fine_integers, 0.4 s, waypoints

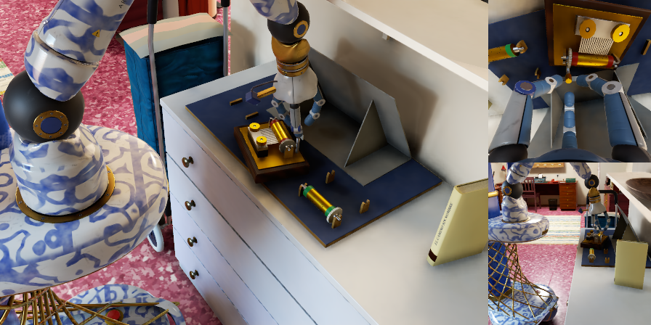R 521 142 120, 20 8 -98, 35 93 15, 26, tips 0 -21 147, 18 11 147, -18 10 147. Base. Camera 175 -707 801, 20 73 -66, 97 -24 3
52061,14231,11976,5409,29062,1732,2600,0,-2124,14701,1808,1050,14673,-1830,1000,14669,0,0,0

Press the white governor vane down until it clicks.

52045,14241,10430,5401,28993,1811,2601,0,-2148,14709,1828,1090,14666,-1868,1008,14682,3,-4,0
